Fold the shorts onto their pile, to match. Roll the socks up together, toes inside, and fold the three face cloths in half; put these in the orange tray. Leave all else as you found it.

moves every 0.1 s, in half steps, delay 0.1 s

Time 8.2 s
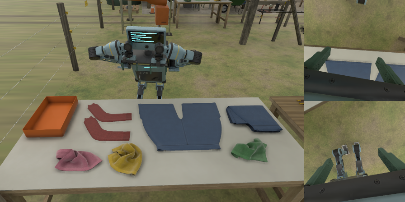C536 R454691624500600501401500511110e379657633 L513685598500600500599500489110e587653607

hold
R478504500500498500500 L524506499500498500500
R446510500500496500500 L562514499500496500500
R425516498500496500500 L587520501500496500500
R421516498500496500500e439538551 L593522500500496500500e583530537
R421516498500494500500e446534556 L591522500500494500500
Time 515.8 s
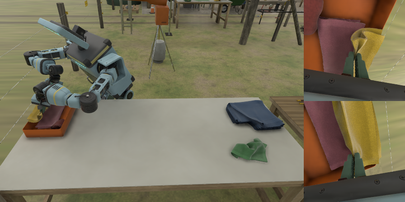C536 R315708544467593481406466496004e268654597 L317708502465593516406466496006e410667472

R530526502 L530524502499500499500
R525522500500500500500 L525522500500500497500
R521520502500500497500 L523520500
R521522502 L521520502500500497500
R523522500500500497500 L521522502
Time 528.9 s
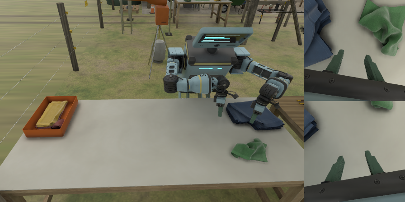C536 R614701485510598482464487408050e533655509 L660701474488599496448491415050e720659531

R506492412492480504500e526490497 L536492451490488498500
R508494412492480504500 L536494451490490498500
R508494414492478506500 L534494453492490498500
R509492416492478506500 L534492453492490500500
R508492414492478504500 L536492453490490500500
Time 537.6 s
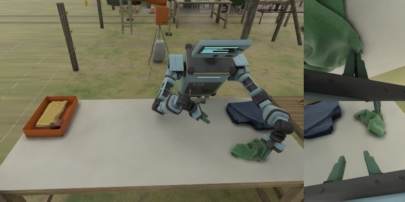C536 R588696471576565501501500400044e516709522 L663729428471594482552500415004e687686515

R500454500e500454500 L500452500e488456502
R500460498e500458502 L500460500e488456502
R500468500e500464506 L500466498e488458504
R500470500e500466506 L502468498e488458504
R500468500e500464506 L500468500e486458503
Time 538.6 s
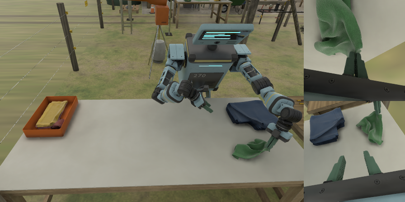C536 R588676471576565501501500400044e515686525 L663709429471594482552500415004e676654515

hold
R500496498 L502496498
Le498494498
hold
hold
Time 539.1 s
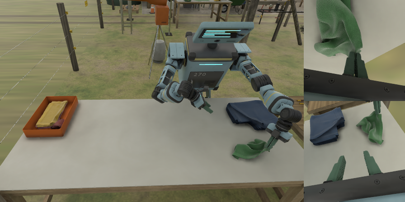C536 R588677471576565501501500400044e515686525 L663710429471594482552500415004e675655516

hold
hold
hold
Re478486499
Re458470500 Le500500498
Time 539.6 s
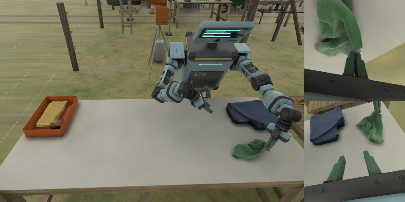C536 R588677471576565501501500400044e515686525 L663710429471594482552500415004e675654516

R500498500e456462500 L500502500e494482498
Re460458502 Le490468496
Re462458502 Le490470498
Re466458503 Le490472498
Re470458503
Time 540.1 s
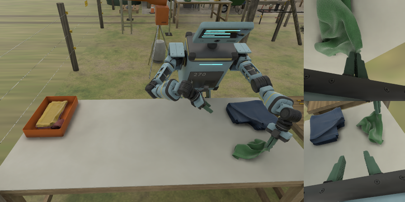C536 R588677471576565501501500400044e503674525 L663710429471594482552500415004e676655516

Re472456503 Le496490498
Re474456503
Re478454503 Le496488498
Re486470501
Le498490498
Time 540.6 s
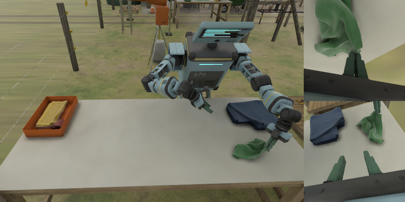C536 R588676471576565501501500400044e497663526 L662709429471594482552500415004e676656516

hold
hold
hold
hold
hold
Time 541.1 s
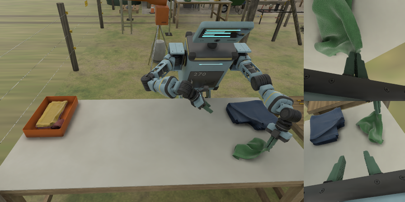C536 R588677471576565501501500400044e496662526 L663710429471594482552500415004e675654516

hold
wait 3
L496482506502500498500e510534506
L494466512502502498500e514552507
L491460516502504498500e510536508
L489450520502506498500
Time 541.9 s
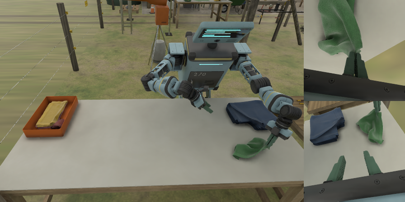C536 R588677471576565501501500400044e496663526 L662705430472594483551500414004e677660516

L485438521502508496500
L485434523502508496500
L483430523502508496500
L485430525502508496500
L485430525502508496500
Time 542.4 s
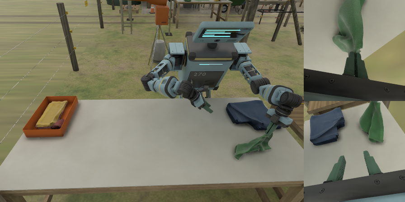C536 R588677471576565501501500400044e496662526 L658686437475596487544499410004e677661516

L485430523504508496500
L483430523504508496500
L481432527498510498500e514474499
L478436537494512500500e548484504
L478438545494514500500e560482508
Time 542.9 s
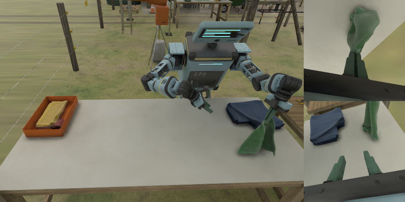C536 R588677471576565501501500400044e496662526 L653667445477597488537497407004e681654516

L476440551494514500500e556476508
L472438551494514500500e544468508
L472436549494516500500e534462507
L474438549494516500500e528460507
L474438549494514500500e524460509
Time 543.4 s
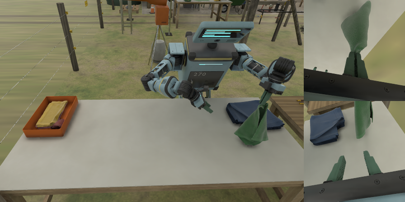C536 R588677471576565501501500400044e496662526 L646652457477596485525491404004e690647518

L474436549492514500500e520454509
L474436549492514500500e518452511
R496504510500500492500 L474446547494512500500e517454513
R487510523501498478500 L478470545498508500500e518468511
R479514533501498470500 L478488543500506500500e520478511
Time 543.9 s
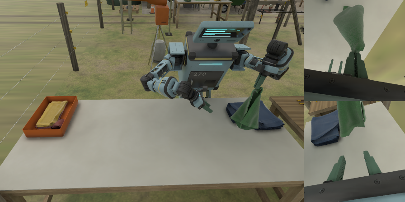C536 R588677473579561501501500400044e496663527 L640636471476595482514485402004e696635520

R475514535501498468500 L478490543500506500500e518480511
R476512537501496468500 L478488545498506500500e515478513
R476514537501496468500 L480492545498506500500e516478511
R477514535501498468500 L480490543e513472513
R475514535501498468500 L478492543500504500500e511472512
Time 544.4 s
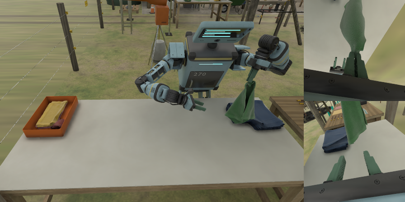C536 R581681483594535503503501400044e485675541 L634634483475595481509483402004e701629524

R475514535501498468500 L478490545500506498500e508470512
R475512535501498468500 L480488545500506498500e509464516
R481512527501498476500 L485494533500504500500e508476512
R492504512498498488500 L493496516e504488506
Le504500502
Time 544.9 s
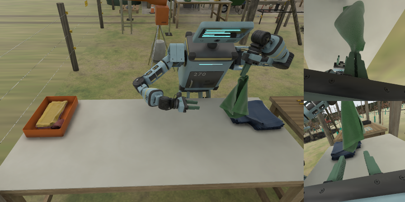C536 R575684491599509505505500400044e480685554 L629631493476595482506483402004e704621527

hold
R500500500
hold
hold
R498500500 L498498500500502500500
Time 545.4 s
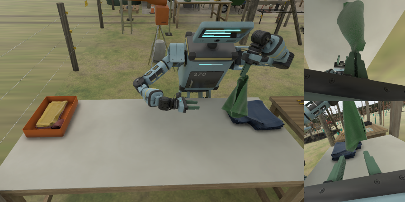C536 R575684491600508505505500400044e480686554 L629632493475595482506483402004e704621527

hold
hold
hold
hold
hold
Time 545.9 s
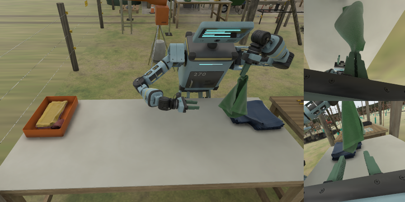C536 R575684491600509505505500400044e480686554 L629631493475595482505483402004e703621527

hold
hold
hold
hold
hold
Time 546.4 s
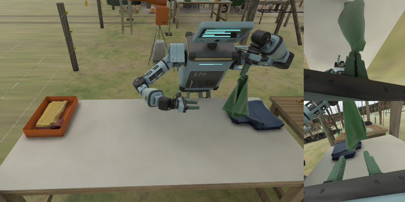C536 R575684491600509505505500400044e480686554 L629631493475595482505483402004e704621527

hold
hold
hold
hold
hold
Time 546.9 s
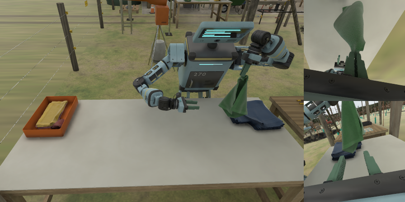C536 R575684491600509505505500400044e480686554 L629631493475595482505483402004e704621527

hold
hold
hold
hold
hold
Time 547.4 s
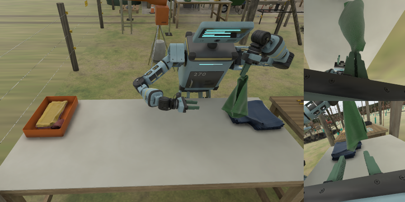C536 R575684491600509505505500400044e480686554 L629631493475595482505483402004e704621527

hold
hold
hold
hold
hold
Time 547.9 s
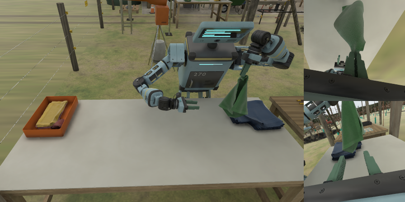C536 R575684491600509505505500400044e480686554 L629631493475595482505483402004e704621527

hold
hold
hold
hold
hold
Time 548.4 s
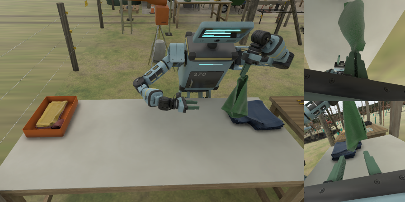C536 R575684491600509505505500400044e480686554 L629631493475595482505483402004e704621527

hold
hold
hold
hold
hold
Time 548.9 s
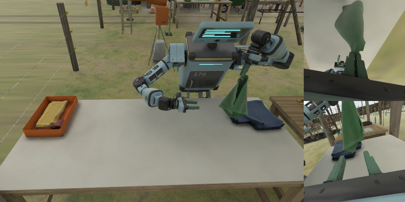C536 R575684491600509505505500400044e480686554 L629631493475595482505483402004e704621527

hold
hold
hold
hold
hold
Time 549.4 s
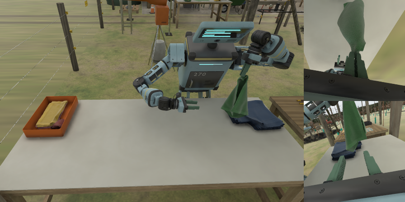C536 R575684491600509505505500400044e480686554 L629631493475595482505483402004e704621527

hold
hold
hold
hold
hold
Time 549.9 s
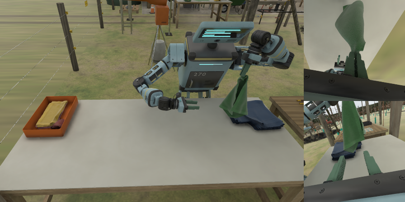C536 R575684491600509505505500400044e480686554 L629631493475595482505483402004e704621527

hold
hold
hold
hold
hold
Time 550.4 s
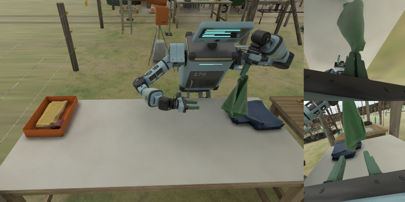C536 R575684491600509505505500400044e480686554 L629631493475595482505483402004e704621527

hold
hold
hold
hold
hold
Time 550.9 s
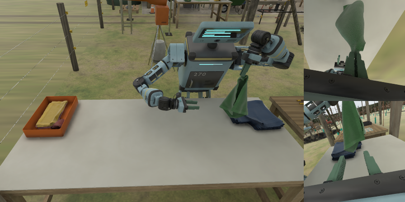C536 R575684491600509505505500400044e480686554 L629631493475595482505483402004e704621527

hold
hold
hold
hold
hold
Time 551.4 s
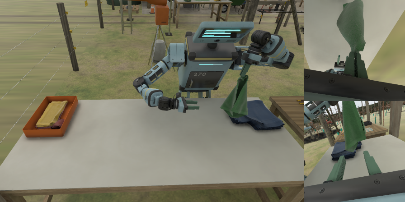C536 R575684491600509505505500400044e480686554 L629631493475595482505483402004e704621527

hold
hold
hold
hold
hold
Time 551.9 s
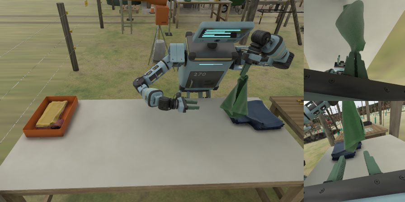C536 R575684491600509505505500400044e480686554 L629631493475595482505483402004e704621527

hold
hold
hold
hold
hold
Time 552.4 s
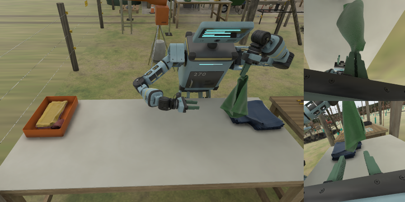C536 R575684491600509505505500400044e480686554 L629631493475595482505483402004e704621527

hold
hold
hold
hold
hold
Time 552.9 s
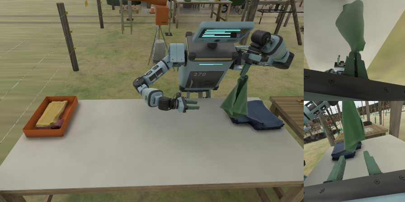C536 R575684491600509505505500400044e480686554 L629631493475595482505483402004e704621527

hold
hold
hold
hold
hold
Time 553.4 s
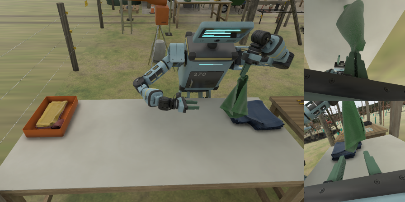C536 R575684491600509505505500400044e480686554 L629631493475595482505483402004e704621527

hold
hold
hold
hold
hold
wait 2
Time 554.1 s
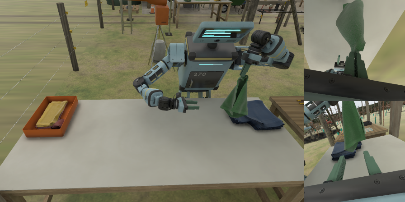C536 R575684491600509505505500400044e480686554 L629631493475595482505483402004e704621527

hold
hold
hold
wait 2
L498500500496510498500e500488504
L498498500494522496500e504484508
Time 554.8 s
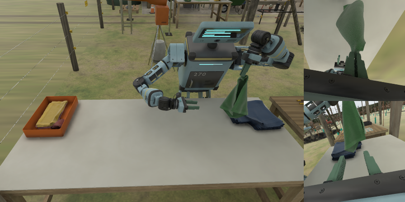C536 R575684491600509505505500400044e480686554 L629631493475595482502482402004e704620528

L498498502494526494500
L498500500494524494500
L496498500494524494500
L496498500494526494500
L496500500494526496500
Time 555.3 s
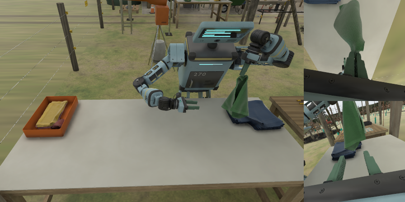C536 R575684491600509505505500400044e480686554 L628631493476596483481478404004e703619528

L496500500494524496500e498498500
L498500500494524494500e502488506
L498498502492526494500e504480510
L496498502494526496500
L496500500494524494500
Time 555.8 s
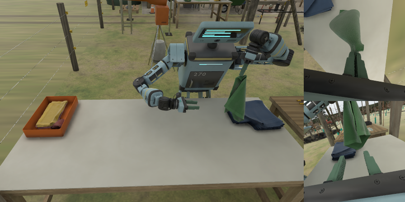C536 R574684491600509505505500400044e480686554 L627631494477596483455474414004e702616529

R500500500 L496500498494524494500
L498498500494526494500
L498498500494526496500
L498500500494524496500
L496500500494524494500e496496500
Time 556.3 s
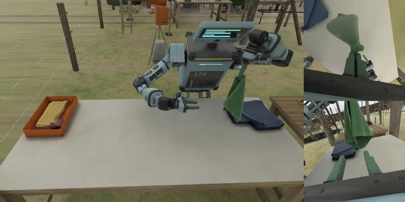C536 R574684491600509505505500400044e480686554 L626631493478596483437473427004e701617528

L496498500494524494500
L496498500494524494500e500488506
L498500500494526494500e504484510
L498498500492526496500
L498498500494524496500
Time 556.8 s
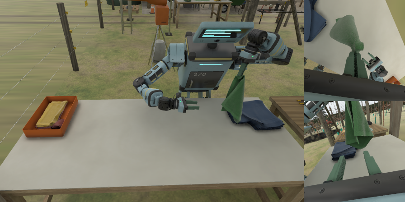C536 R574684491600509505505500400044e480686554 L626630493479596483420473446004e700615528

L498500500494524494500
L496500500494524494500
L496500500494526494500
L496498500494526494500
L496498500494524496500e498498500
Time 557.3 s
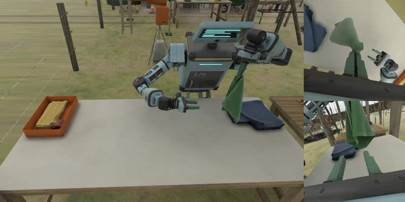C536 R574684491600509505505500400044e480686554 L625630493480596483409475467003e699615528

L498500500494524496500
L498500500494524494500
L496500500494524494500
hold
L500498500498504500500
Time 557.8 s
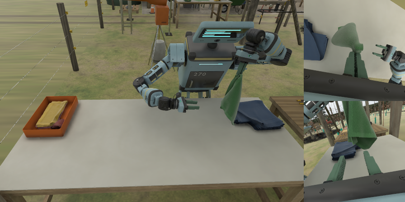C536 R574684491600509505505500400044e480685554 L624630493481597482403479489003e698615527

hold
hold
hold
hold
hold
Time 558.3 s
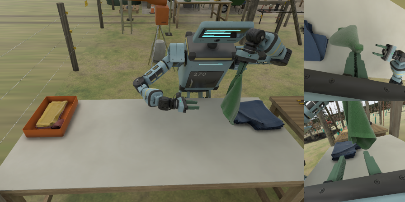C536 R574684491600509505505500400044e480685554 L624630493480596482403478490003e698615527

hold
hold
hold
hold
hold
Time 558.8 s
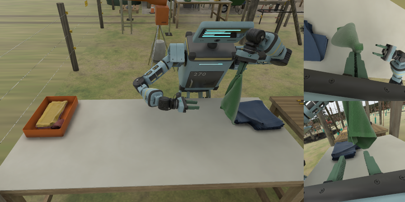C536 R574684491600509505505500400044e480685554 L624630493480596482403478490003e698615527

hold
hold
hold
hold
hold
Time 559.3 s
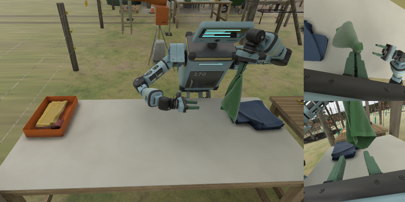C536 R574684491600509505505500400044e480685554 L624630493480596482403478490003e698615527

hold
hold
hold
hold
hold
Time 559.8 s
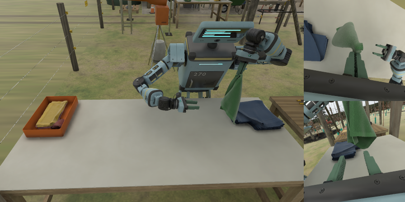C536 R574684491600509505505500400044e480685554 L624630493480596482403478490003e698615527

hold
hold
hold
hold
hold
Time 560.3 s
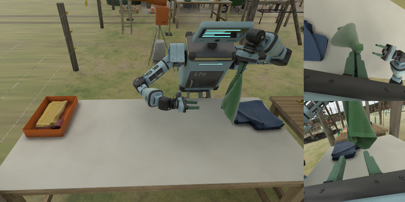C536 R574684491600509505505500400044e480685554 L624630493480596482403478490003e698615527

hold
hold
hold
hold
hold
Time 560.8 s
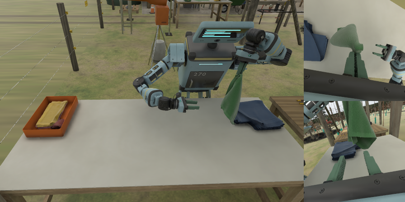C536 R574684491600509505505500400044e480685554 L624630493480596482403478490003e698615527

hold
hold
hold
hold
hold
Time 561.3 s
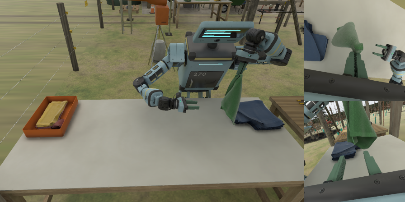C536 R574684491600509505505500400044e480685554 L624630493480596482403478490003e698615527

hold
hold
hold
hold
hold
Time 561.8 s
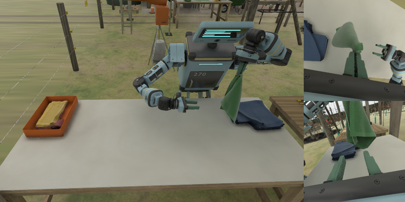C536 R574684491600509505505500400044e480685554 L624630493480596482403478490003e698615527

hold
hold
hold
hold
hold
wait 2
